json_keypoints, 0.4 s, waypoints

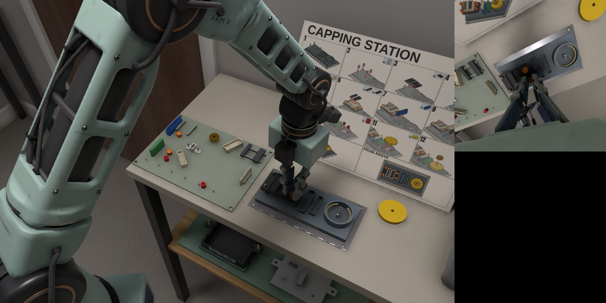R 325 -374 59, 0 1 -100, -70 -71 -1, 12. Base. Camera -205 -255 775, 67 1 -74, -5 -100 -6
{"arm": {"points": [325.1, -374.7, 178.7, 336.4, -362.5, 58.8, 314.2, -384.9, 58.6]}, "base": [0.0, 0.0, 0.000]}

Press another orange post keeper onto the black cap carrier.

{"arm": {"points": [325.0, -374.7, 181.7, 341.6, -357.2, 61.8, 308.8, -390.2, 61.5]}, "base": [0.1, 0.0, 0.000]}
